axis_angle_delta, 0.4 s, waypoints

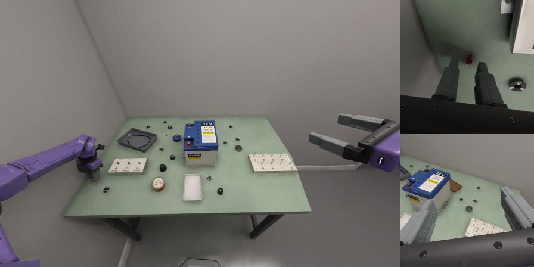R 416 -314 447, 87 39 -31, 47 -85 26, 94. L 472 577 37, -20 19 -96, -21 -97 -15, 27. Base. Camera 134 4 666, 75 4 -66, 6 -100 0

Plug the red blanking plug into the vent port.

right position: 0.0 0.0 0.0
left position: -1.8 0.5 -2.2; rotation: -0.96 0.26 0.11 3.6; gripper: 2.3
base: 0.0 0.0 0.0
